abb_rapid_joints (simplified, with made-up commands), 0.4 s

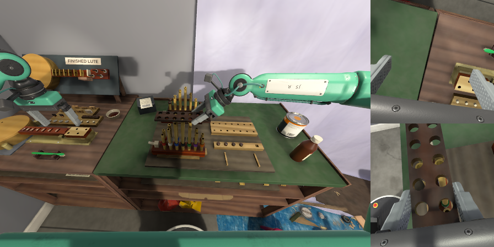R joints 109 44 -108 113 -56 40 -34, 536 -43 1179, 4 70 -71, 100 -5 0, 56. L joints 102 79 -85 110 98 -105 32, 481 467 1200, 0 0 -100, 0 100 0, 110. Torso joints 733. Base. Camera 137 1 1527, 72 0 -70, -1 -100 0
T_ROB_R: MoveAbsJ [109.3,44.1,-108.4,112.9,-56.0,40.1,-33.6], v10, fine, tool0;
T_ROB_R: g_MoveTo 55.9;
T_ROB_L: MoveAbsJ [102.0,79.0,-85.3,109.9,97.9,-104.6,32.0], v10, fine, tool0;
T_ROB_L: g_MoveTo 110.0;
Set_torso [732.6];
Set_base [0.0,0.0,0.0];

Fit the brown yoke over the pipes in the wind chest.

T_ROB_R: MoveAbsJ [108.3,44.1,-108.8,112.9,-56.8,39.3,-34.0], v30, fine, tool0;
T_ROB_R: g_MoveTo 45.9;
